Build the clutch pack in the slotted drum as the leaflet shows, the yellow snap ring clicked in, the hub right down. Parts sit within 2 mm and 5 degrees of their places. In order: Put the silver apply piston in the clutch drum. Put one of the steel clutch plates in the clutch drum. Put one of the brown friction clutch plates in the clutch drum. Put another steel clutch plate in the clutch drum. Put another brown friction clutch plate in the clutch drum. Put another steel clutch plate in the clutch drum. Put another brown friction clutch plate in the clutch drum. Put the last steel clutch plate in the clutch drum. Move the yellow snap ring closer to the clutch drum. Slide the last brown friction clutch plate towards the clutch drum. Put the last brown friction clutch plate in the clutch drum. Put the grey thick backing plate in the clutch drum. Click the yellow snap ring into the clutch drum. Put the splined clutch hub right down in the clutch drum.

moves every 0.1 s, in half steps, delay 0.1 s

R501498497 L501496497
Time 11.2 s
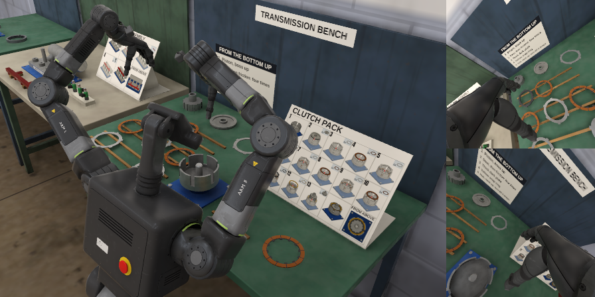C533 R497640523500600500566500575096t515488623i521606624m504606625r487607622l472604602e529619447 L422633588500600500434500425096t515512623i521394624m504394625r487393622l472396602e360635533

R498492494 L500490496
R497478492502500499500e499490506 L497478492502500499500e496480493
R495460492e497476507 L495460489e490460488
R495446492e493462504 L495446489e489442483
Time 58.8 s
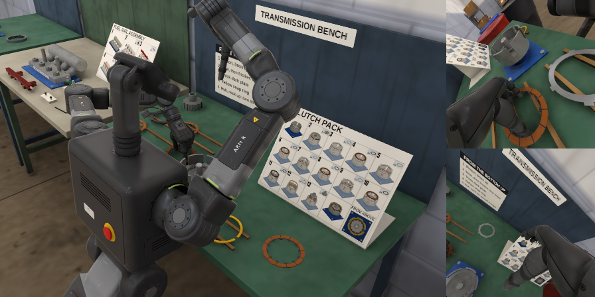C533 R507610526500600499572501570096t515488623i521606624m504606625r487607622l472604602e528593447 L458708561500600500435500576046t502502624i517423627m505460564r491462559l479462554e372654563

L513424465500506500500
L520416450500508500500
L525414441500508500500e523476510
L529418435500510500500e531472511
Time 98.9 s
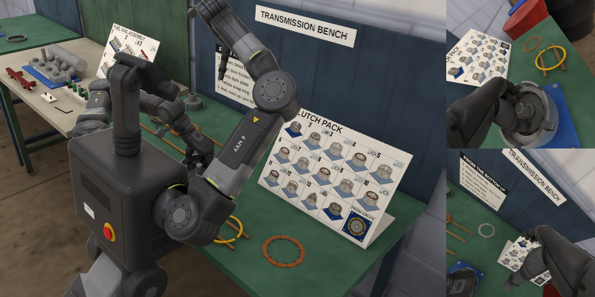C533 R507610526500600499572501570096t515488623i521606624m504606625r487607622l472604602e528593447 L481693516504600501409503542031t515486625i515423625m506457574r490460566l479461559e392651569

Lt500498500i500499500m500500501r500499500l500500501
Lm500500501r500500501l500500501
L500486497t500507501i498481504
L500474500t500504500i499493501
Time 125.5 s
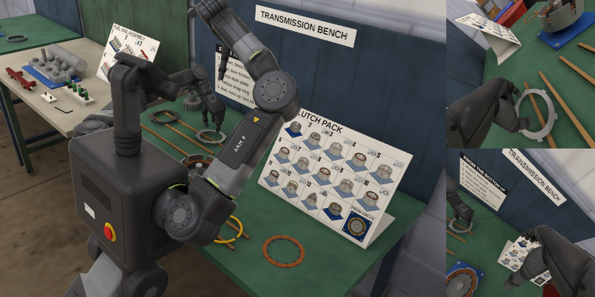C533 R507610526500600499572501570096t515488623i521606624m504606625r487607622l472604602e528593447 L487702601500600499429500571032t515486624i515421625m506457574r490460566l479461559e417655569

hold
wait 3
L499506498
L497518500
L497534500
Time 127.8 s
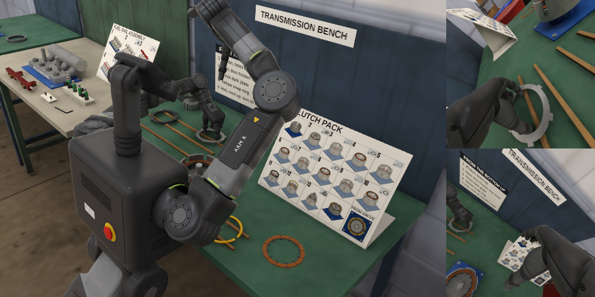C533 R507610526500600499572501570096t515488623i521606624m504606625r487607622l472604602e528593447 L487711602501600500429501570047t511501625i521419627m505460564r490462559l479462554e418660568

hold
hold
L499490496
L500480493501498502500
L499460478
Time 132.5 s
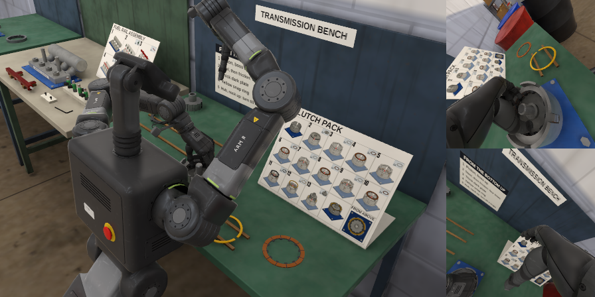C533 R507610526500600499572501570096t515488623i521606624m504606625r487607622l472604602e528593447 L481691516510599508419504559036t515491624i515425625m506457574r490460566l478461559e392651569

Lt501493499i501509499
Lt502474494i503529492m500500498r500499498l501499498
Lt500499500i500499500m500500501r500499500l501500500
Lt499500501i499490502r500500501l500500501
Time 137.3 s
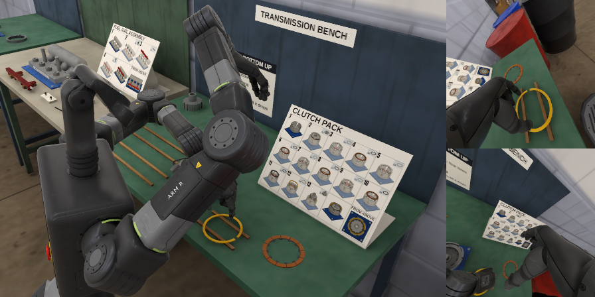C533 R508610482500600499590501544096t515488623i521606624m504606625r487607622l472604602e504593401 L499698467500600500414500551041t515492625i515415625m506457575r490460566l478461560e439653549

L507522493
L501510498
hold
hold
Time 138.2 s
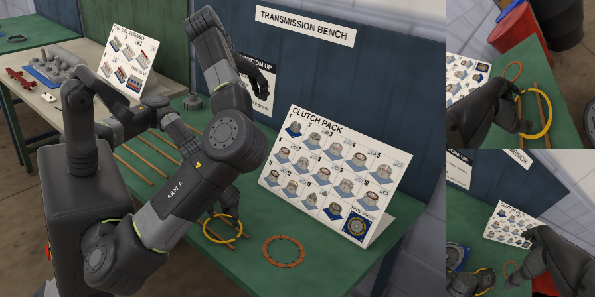C533 R508610482500600499590501544096t515488623i521606624m504606625r487607622l472604602e504593400 L500704467500600500413500548041t515492625i515415625m506457575r490460566l478461560e440656548

L498536499
L498522499
hold
L499502497
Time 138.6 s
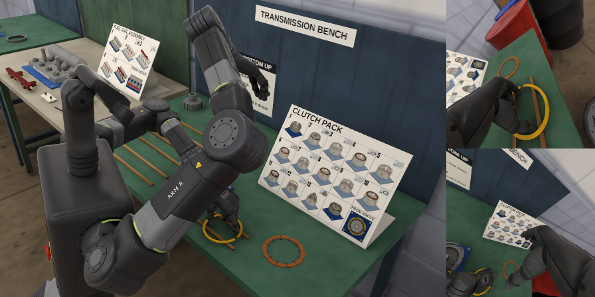C533 R508610482500600499590501544096t515488623i521606624m504606625r487607622l472604602e504593401 L500711467500600500413500548041t515492625i515415625m506457575r490460566l478461560e440660548

hold
hold
Lt497515500i505494501m499502490r500502492l501501495
Lt497518499i507480497
Lt497515498i506480497m499502491
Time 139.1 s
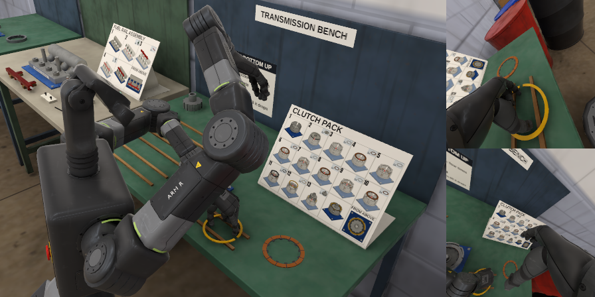C533 R508610482500600499590501544096t515488623i521606624m504606625r487607622l472604602e504593401 L500711467500600500413500548051t513500625i518411626m506458570r490461563l479462557e440660548

Lt498511497i504479495
Lt498520493i504479494
Lt497530488i504479494
Lt496535485i503479494
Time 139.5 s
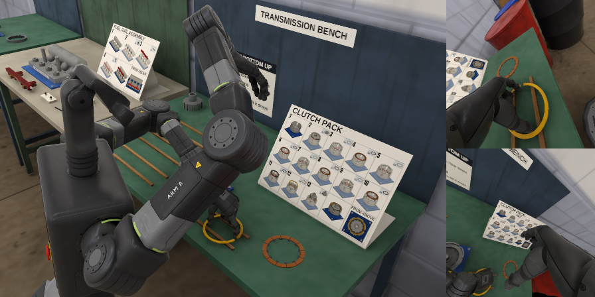C533 R508610482500600499590501544096t515488623i521606624m504606625r487607622l472604602e504593401 L500711467500600500413500548052t512499626i522406626m505459564r490462559l479462555e440660548

Lt495532487i501479494
Lt491529486i499478495
Lt489528484i497478495
hold
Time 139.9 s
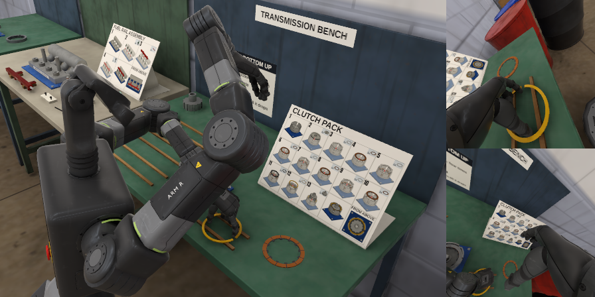C533 R508610482500600499590501544096t515488623i521606624m504606625r487607622l472604602e504593401 L500711467500600500413500548054t506505624i521412627m505459564r490462559l479462555e440660548

hold
L498490499
L496478502500502500500
L491456506500506500500
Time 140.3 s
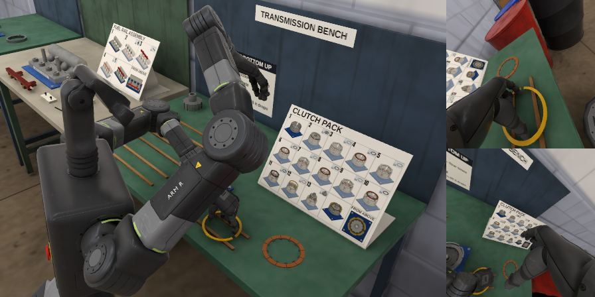C533 R508610482500600499590501544096t515488623i521606624m504606625r487607622l472604602e504593401 L500710467500600500413500549056t501508622i518415627m505459564r490462559l479462555e439659548

L481438514500510500500
L469422527500518500500
L455416540500526500500
L447414548500532500500
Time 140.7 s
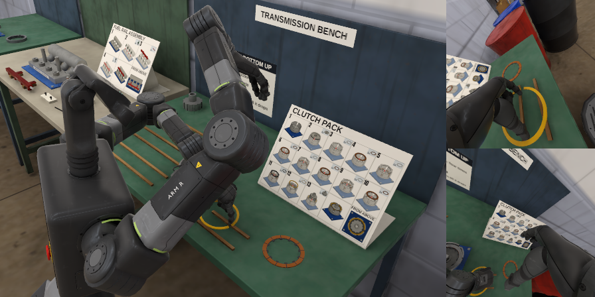C533 R508610482500600499590501544096t515488623i521606624m504606625r487607622l472604602e504593400 L495697472500600500418500557056t501508622i518415627m505459564r490462559l479462555e431651553

L441422554499532502500
L432442563501534503500
L425464570502534501500
L419482575500534500500e380500515
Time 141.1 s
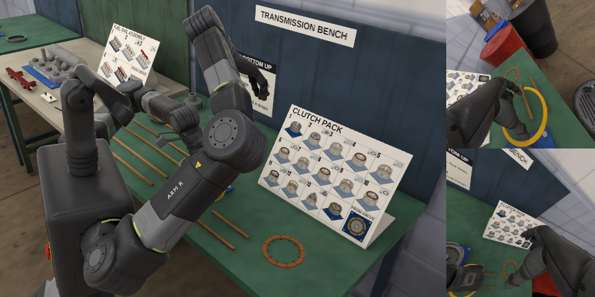C533 R508610482500600499590501544096t515488623i521606624m504606625r487607622l472604602e504593400 L482684484500600500433500574056t501508622i518415627m505459564r490462559l479462555e411647558

L417494578499532502500
L418498577501532503500
L418500577501532503500
L419500578501532503500
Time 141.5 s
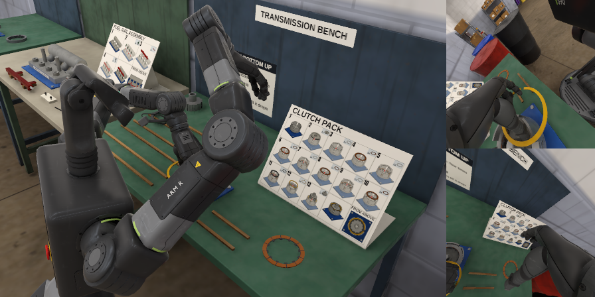C533 R508610482500600499590501544096t515488623i521606624m504606625r487607622l472604602e504593400 L466682500501600500451501587056t501508622i518415627m505459564r490462559l479462555e387648558

L419500578501532503500
L418506577502534501500
L418516577502534501500
L426538572501534503500
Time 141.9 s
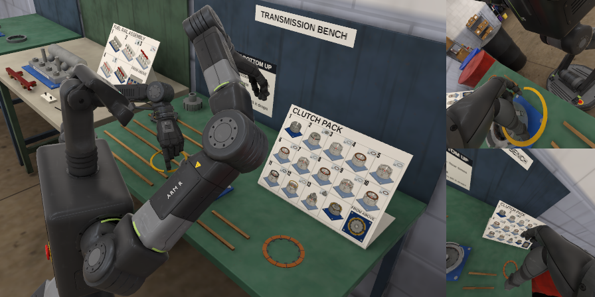C533 R508610482500600499590501544096t515488623i521606624m504606625r487607622l472604602e504593400 L449683515501600500472501596056t501508622i518415627m505459564r490462559l479462555e370648554

L434558564501534503500
L444572553501532503500
L452572545502528501500
L462562534502522501500
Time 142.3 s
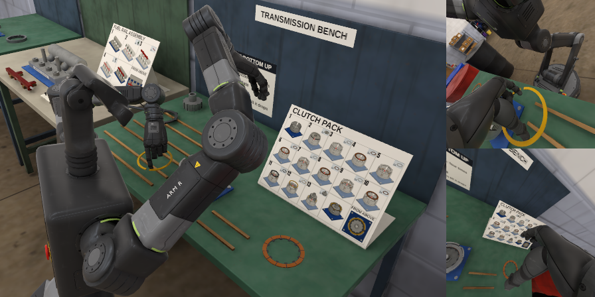C533 R508610482500600499590501544096t515488623i521606624m504606625r487607622l472604602e504593400 L436695528500600499494501600056t501508622i518415627m505459564r490462559l479462555e362648550

L473550525502518501500
L484534516
L491520506502506501500
L496508502
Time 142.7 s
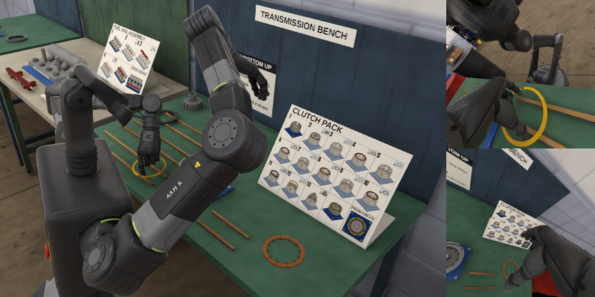C533 R508610482500600499590501544096t515488623i521606624m504606625r487607622l472604602e504593400 L431705533500600499505501600056t501508622i518415627m505459564r490462559l479462555e361647550

hold
hold
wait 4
L502498497
hold
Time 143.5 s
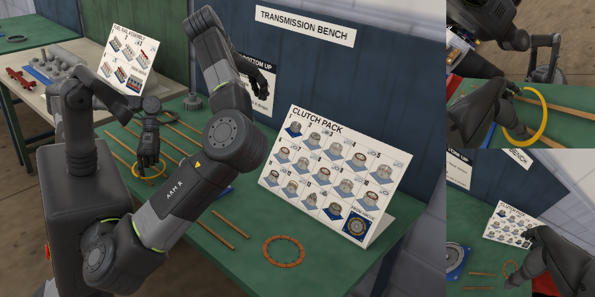C533 R508610482500600499590501544096t515488623i521606624m504606625r487607622l472604602e504593400 L431706533500600500506500600056t501508622i518415627m505459564r490462559l479462555e362648550

hold
hold
L500508500
L500518500
L499524497
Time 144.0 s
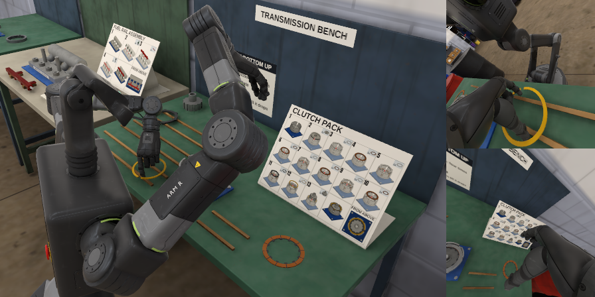C533 R508610482500600499590501544096t515488623i521606624m504606625r487607622l472604602e504593400 L431707533500600500506500600056t501508622i518415627m505459564r490462559l479462555e362648550

L499520497500500500500
hold
L500502500
hold
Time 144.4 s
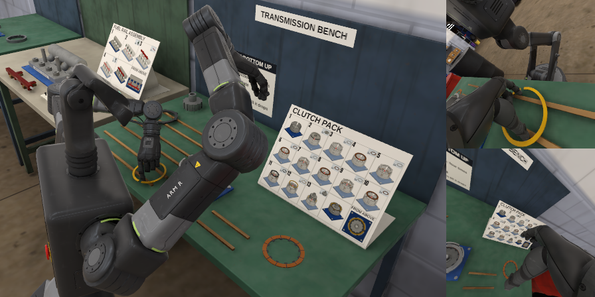C533 R508610482500600499590501544096t515488623i521606624m504606625r487607622l472604602e504593400 L431710533500600500506500600056t501508622i518415627m505459564r490462559l479462555e362648550

hold
L501500498
Ri499500500m500493500r500499500
Ri497500500m500467494r500480501l501492504
Ri495500500m501444473r501448487l503463506
Ri495500500m502448457r502437457l507439486
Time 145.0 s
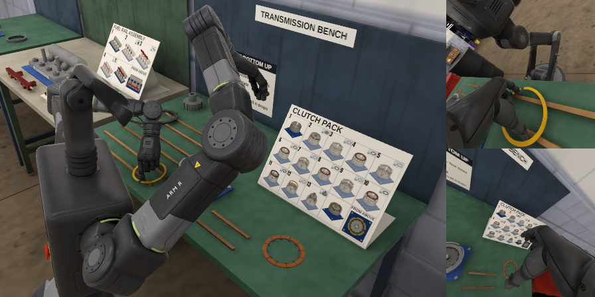C533 R508610482500600499590501544092t515488623i519606624m504585623r487595623l472600605e504593400 L431711533500600500506500600056t501508622i518415627m505459564r490462559l479462555e362648550

Rm501471460r502457447l506445457
Rr502485460l504473453
Rm501497491r501498486l501496471
Rm501500494r500500498l500501491
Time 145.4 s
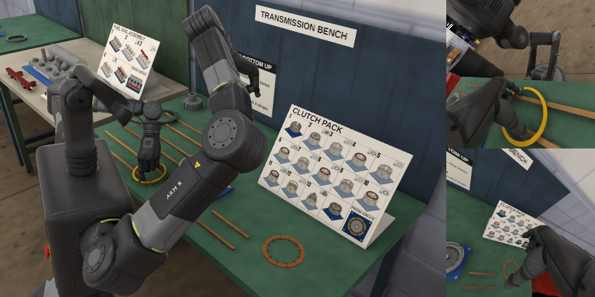C533 R508610482500600499590500544072t515488623i515605624m506544579r490540570l478538565e504593400 L431711533500600500506500600056t501508622i518415627m505459564r490462559l479462555e362648550

Rr500500497l501500497
Rr500500498
Rr500500498l500500499
Rr500500499
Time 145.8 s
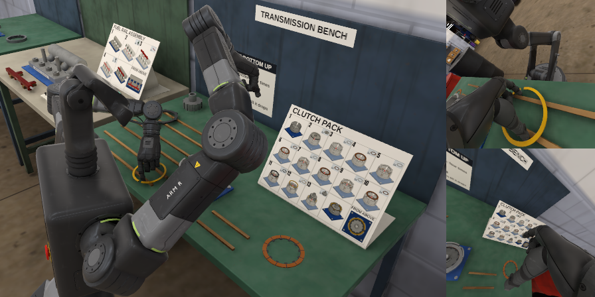C533 R508610482500600499590500544072t515488623i515605624m507544574r490540567l479539560e504593400 L431711533500600500506500600056t501508622i518415627m505459564r490462559l479462555e362648550

R502500497t500503501i500492502 Lt514498503i497493499m501497510r500498507l500499505
R505510493t500508502i500486502 Lt514492503
R506524487t500511501i500484497e505498482 L501498498t513489502
R513546477500502500500t500511501i500488494e514502466 L499490497m500499503
R518566466500504500500t500509498i500490487e527514458 L499476497497498501500t505491500i500496499
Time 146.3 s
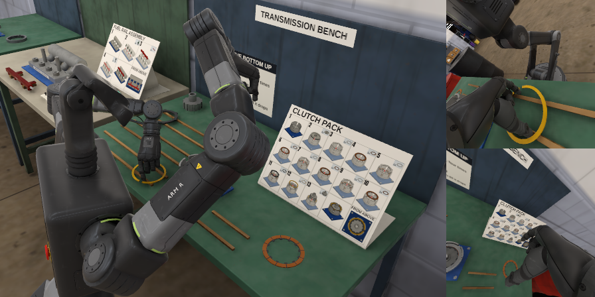C533 R509613480500600499590500544054t515497625i515589624m507544574r490540567l479539560e506593396 L431710534500600501506499600055t511503624i515410626m506456574r491460566l479461559e362648550

R524586458500506500500t500509493i501489485 L504452498497490501500t502490500
R525598454500506500500t500511486i501490489 L509434497499482502500t500498500i501500500
R526602452500506500500t500511484i501490495 L514432497499472502500t501479499i501522500m500500498r500499499l500500499
R526604452t501511488i501492499 L518438498500464500500t500498500i500503500m500499500r499500500l501500500e483502493
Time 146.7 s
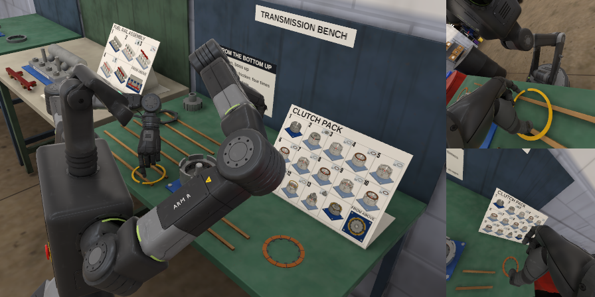C533 R513631472500600499591500541034t516511615i516576608m507544574r490540567l479539560e514601386 L432700533500600500497500600046t515493624i515408625m506457574r491460566l479461560e360647549

R527602453500504500500t501512494 L520442499500460500500t500496500i499504499m500500501l501500500
R526602452500506500500t501507499i500499500 L521442498500460500500t500503500i499500499m500500501r500500501l500500501
R526602452500506500500t500506498i501492497m500500499r500501498l500500499 L519442496500460500500
R526604452500506500500t500497500i500499500m499500500r500500499l500501500 L519442496500460500500
